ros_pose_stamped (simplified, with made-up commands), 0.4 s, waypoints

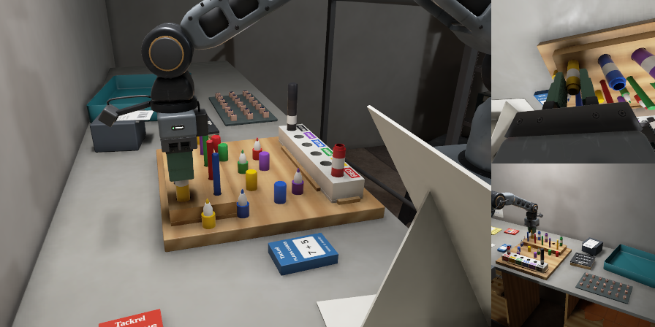R 625 -46 110, 0 0 -100, 7 -100 0, 24. Base. Camera 610 550 386, -14 -90 -42, -99 16 -2
pose: {position: {x: 0.6254, y: -0.0463, z: 0.1099}, orientation: {x: -0.999, y: -0.033, z: -0.001, w: 0.001}}
gripper: {position: 0.0237}
base: {forward: 0.0000, left: 0.0000, turn_left: 0.000}

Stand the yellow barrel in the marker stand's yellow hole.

pose: {position: {x: 0.6254, y: -0.0462, z: 0.1188}, orientation: {x: -0.999, y: -0.033, z: -0.001, w: 0.002}}
gripper: {position: 0.0001}
